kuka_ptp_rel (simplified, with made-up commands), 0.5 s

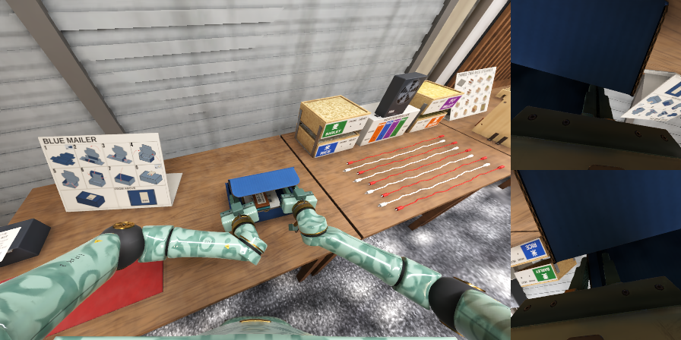R joints 27 32 -61 100 -30 -51 104, 545 -125 111, 96 19 -22, -18 98 7, 24. L joints 51 14 -98 94 20 -129 159, 488 80 104, 91 31 -26, -34 94 -8, 2. Torso joints 383. Base. Head 0 46. Camera 132 0 621, 69 0 -72, 0 -100 0

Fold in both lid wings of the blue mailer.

R: PTP_REL {A1 16.75, A2 21.82, A3 -12.67, A4 13.42, A5 31.64, A6 10.67, A7 -28.23}
R: GRIP(24.1)
L: PTP_REL {A1 0.01, A2 0.06, A3 0.02, A4 0.09, A5 0.00, A6 0.00, A7 0.00}
L: GRIP(0.0)
